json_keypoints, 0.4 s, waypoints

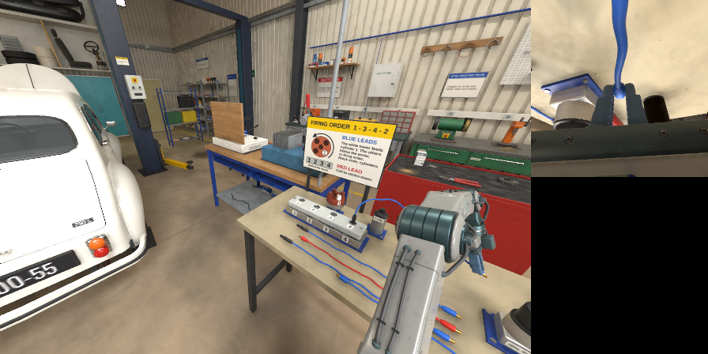R 378 -551 89, -40 -24 -88, 50 -86 0, 14. Base. Camera 16 146 598, 90 -3 -43, -4 -100 0
{"arm": {"points": [426.4, -522.2, 195.4, 369.6, -535.9, 89.2, 386.7, -565.3, 89.3]}, "base": [0.0, 0.0, 0.000]}

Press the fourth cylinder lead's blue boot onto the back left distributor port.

{"arm": {"points": [426.3, -522.6, 246.7, 372.9, -542.2, 140.6, 383.1, -559.8, 140.6]}, "base": [0.1, 0.0, 0.000]}
